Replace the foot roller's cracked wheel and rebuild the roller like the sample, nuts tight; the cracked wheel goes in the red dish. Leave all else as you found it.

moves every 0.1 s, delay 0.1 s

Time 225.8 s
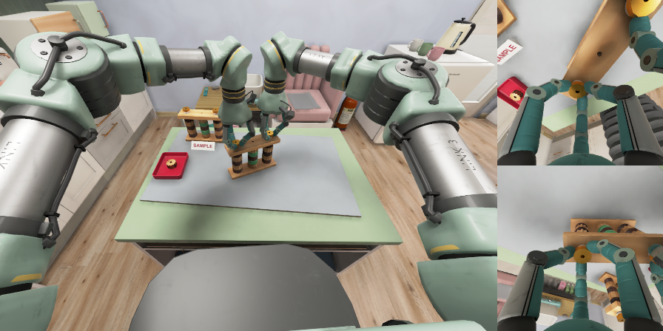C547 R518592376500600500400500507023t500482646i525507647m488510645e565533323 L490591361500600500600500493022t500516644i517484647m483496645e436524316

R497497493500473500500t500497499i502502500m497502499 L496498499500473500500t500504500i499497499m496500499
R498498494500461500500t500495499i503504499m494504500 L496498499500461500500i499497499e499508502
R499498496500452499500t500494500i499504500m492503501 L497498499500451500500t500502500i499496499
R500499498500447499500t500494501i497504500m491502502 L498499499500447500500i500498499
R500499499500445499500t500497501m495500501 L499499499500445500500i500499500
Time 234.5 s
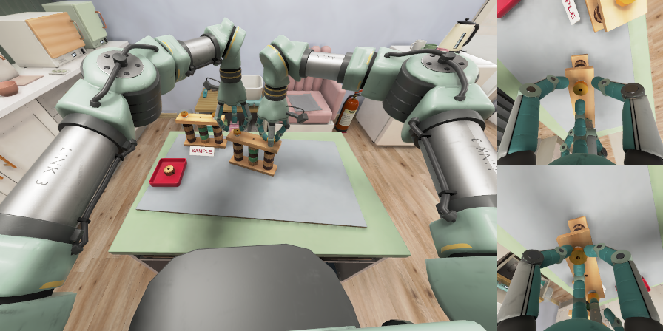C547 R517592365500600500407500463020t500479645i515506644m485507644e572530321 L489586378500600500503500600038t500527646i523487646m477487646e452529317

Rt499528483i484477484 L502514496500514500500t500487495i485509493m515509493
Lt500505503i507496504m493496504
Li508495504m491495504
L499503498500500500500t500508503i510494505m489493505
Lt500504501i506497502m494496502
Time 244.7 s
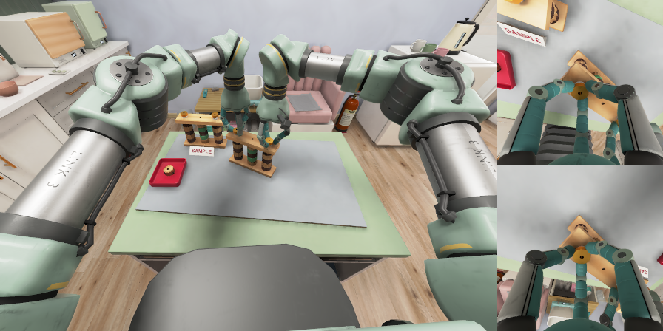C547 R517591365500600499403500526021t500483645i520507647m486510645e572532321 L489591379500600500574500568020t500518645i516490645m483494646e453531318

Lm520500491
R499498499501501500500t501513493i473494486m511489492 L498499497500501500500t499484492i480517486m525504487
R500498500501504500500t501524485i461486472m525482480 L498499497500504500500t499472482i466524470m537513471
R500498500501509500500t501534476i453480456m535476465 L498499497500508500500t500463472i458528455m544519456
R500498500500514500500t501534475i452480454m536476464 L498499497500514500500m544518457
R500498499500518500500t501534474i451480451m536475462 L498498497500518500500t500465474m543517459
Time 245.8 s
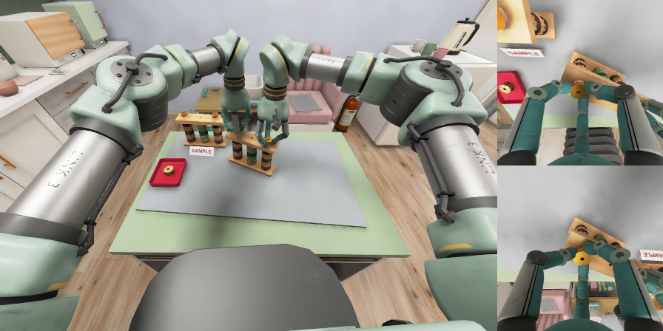C547 R517591365499600500418499557018t500486643i518503645m488515644e573533322 L489591380500600500592500540018t500515644i514485645m485498644e453531318

Rt501532476m534466459 Li461536449m547511456
Rt502532476i450490452m533464459 L499498496
Rt502531477i450491454m532463461 Lt499465473i463538449m547508456
Rt502530477i450492454m531463461 Lt499465473i464539451m548507457
R500498499500501500500t502530478m530463462
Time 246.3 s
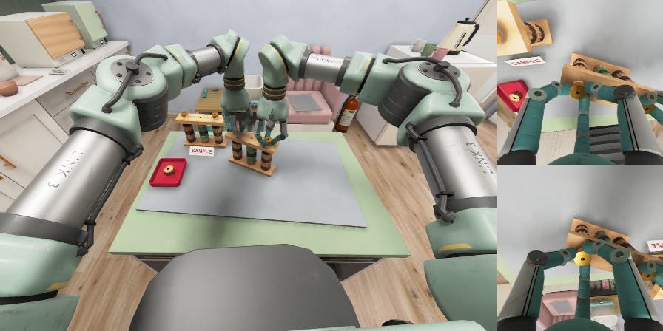C547 R517591365500600500424500564018t500487643i518502645m489516644e572534322 L489591380499600500595500531018t500515644i513485645m485499644e453531318

R500498500500507500500t502530478i449493454m530462461
R500498500500514500500t502530478m531462460 Lt499466474i464539451m548506458
R501497500501519500500t502530478i448494453m531461460
R500497500501521500500t502530478m530461461 Lt499466473i464540450m548504458
R500497500501521500500t502530478 Lt499466473i464540450
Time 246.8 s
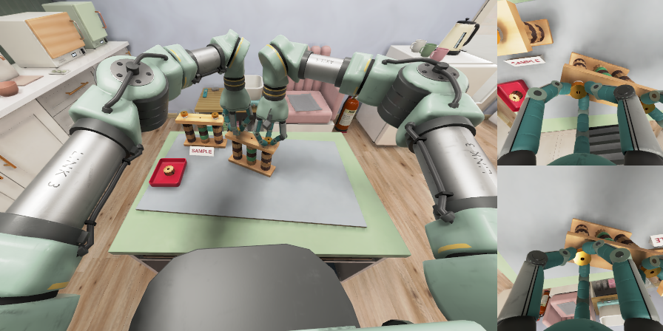C547 R517591365500600500433500575018t500486644i518502645m488515644e573534322 L489591380499600500595500531018t500516644i513485645m485498644e453531318

R501497500500519500500t503530478i449494454 Lt499465474i464540450m548504459
R501497500500514500500t503531478m529460460 Lt499465473i464540449m548505458
Rt503531478 Lt499465472
Rt503531478m529459460 Lt499465473
R500498498500499500500t503531477 L499499497500500500500t499465473
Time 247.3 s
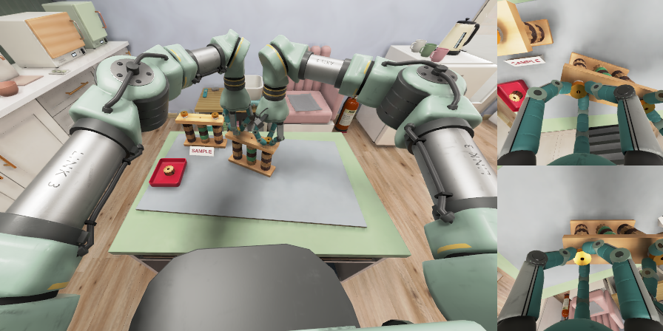C547 R516591365500600500449500586018t500486644i518501645m489515644e573535322 L489591380499600500595500531018t500516644i514486645m485498644e454531318

R499498498500499500500t503531477m528458459 Lt499465473
Rt503531477 Lt499465473
Rt503531477 Lt499465473m548505459
R501498500t503531477 Lt499465473
Rt502525484i454490460m530466464 Lt499472481i465535457m542510464
R501499500t501509496i480495491m513486492 Lt500490495i483515490m516504492
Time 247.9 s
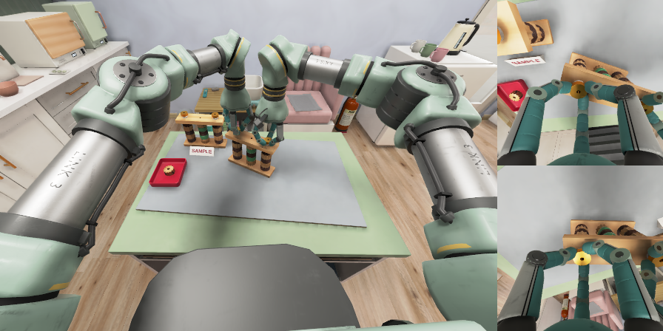C547 R516592364500600499448500585018t500486644i518502645m488515644e573535322 L489591380499600501595501531018t500516644i515487645m485498644e454531318

Rt500499500i501500500m500500501 Lt500501500i500500501m499500500
Rt500498500i501502500m498501500 Lt500501500i502499500m499498500
R501499499t500498499i501503499m496501500 Lt500502500i503499500m499497500
R501498500t500497500i501503500m495501500 L500499497t500503500i504499500m498497500
R500494499t500485501i510510500m485504501 L499495497t500515501i513497500m487488501
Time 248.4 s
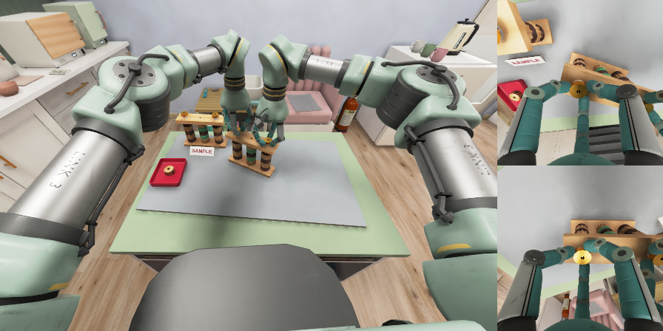C547 R517591365500600499449500586027t500481644i523503645m485516644e573535322 L489591380499600500595501531026t500521645i518484646m482496645e454532318

R500479498t500479502i516518501m481505502 L499482497t500522501i521493500m482484501
R500463495i517519500m484504502 L497468496t500517502i516495501m485486502
R504452487t500490501i508513500m490502501 L493456491i509497501
R510450476i500504500 L486454484
R517461463 L476460476i500501500
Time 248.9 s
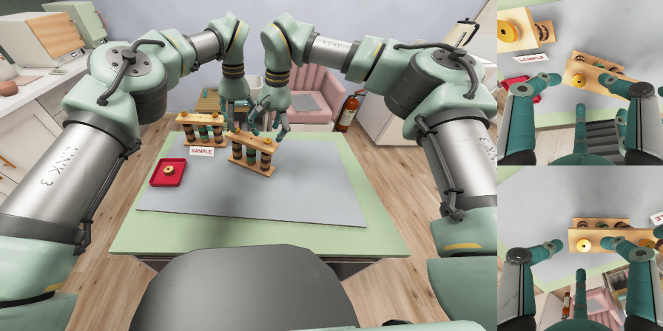C547 R518578362500600500449500586065t500461646i538522646m467520646e574526320 L488579378499600500595501531064t500540647i535479647m466481647e453524316

R522473453t500499500i497498501e535499489 L468471470m500499500
R525486447e539524493 L465483468
R526494446e537539496 L468491471
R525498450e531539496 L479496481
R522500456e525530495 L490498490
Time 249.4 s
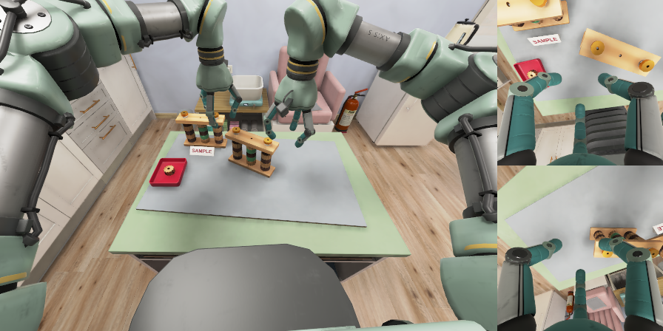C547 R528571341500600500449500586064t500460646i535520647m466520646e590533316 L475571368499600501595500531064t500540647i535480647m466480647e431514312

R515500470e514519497
hold
R502499494
R499499498
hold
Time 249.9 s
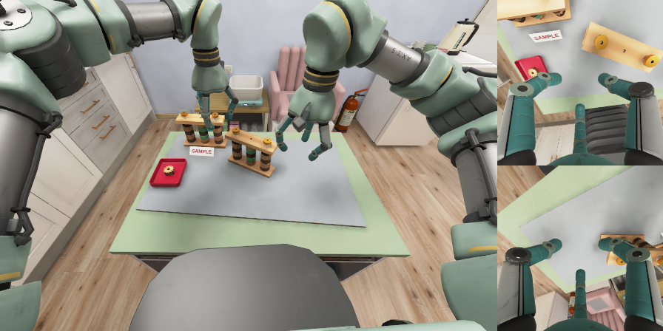C547 R532572334500600500449500586064t500460646i535520647m466520646e594538315 L475571367499600500595501531064t500540647i535480647m466480647e430514312

L499499498
hold
hold
hold
hold
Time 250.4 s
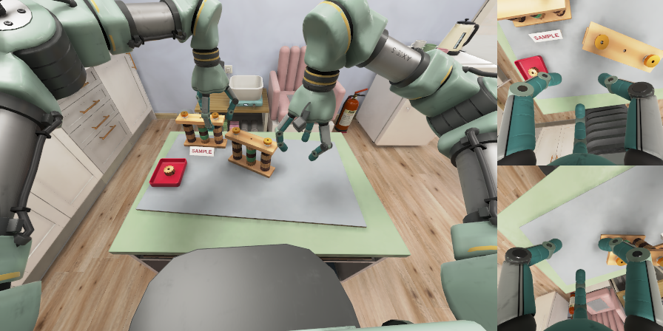C547 R532572334500600499449500586064t500460646i535520647m466520646e594538315 L475571367499600500595501531064t500540647i535480647m466480647e430514312

hold
hold
hold
hold
hold
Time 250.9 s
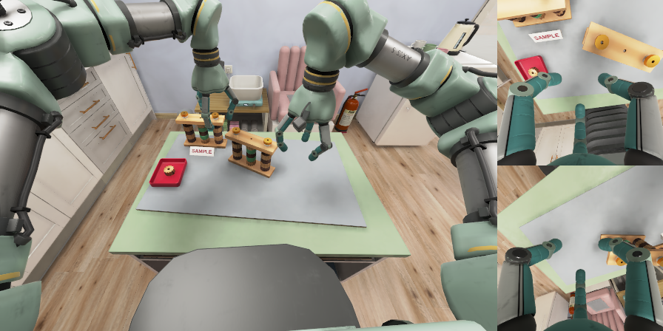C547 R532572334500600499449500586064t500460646i535520647m466520646e594538315 L475571367499600500595501531064t500540647i535480647m466480647e430514312

done
